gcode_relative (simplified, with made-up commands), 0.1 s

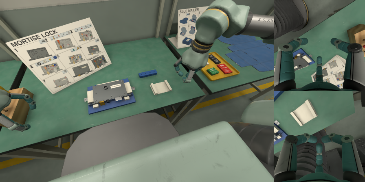R 347 -328 169, 0 0 -100, -86 -50 0, 15, tips 0 -15 132, 14 8 132, -13 8 133. L 343 333 171, 0 0 -100, 2 100 0, 72, tips 0 44 146, 38 -22 146, -38 -22 146. Base. Camera 93 -21 537, 54 -17 -82, -29 -96 0

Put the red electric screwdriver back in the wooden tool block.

T1 G91 G1 X0.0 Y0.0 Z0.0 A0.0 B0.0 C0.0 S15.1
T2 G91 G1 X0.2 Y0.6 Z-0.2 A0.0 B0.0 C0.0 S72.4
